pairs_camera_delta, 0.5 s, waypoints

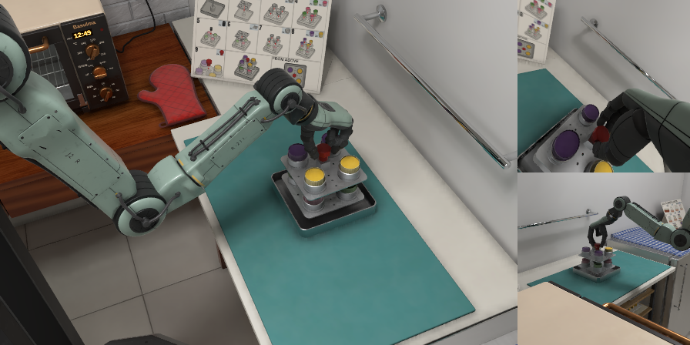R 148 -56 1270, 6 69 72, 86 -40 31, 28, tips 18 31 148, 31 78 149, 8 77 150, -13 51 68. Camera 1866, -6 -69 -72

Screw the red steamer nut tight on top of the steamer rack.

position x=-1 y=+0 z=+1 rotation rx=+1.9 ry=+28.0 rz=+29.0 grip=-15 thumb thumb_x=+2 thumb_y=+11 thumb_z=-2 index index_x=+0 index_y=-5 index_z=-1 middle middle_x=-1 middle_y=-7 middle_z=-2 ring ring_x=+0 ring_y=+1 ring_z=-1
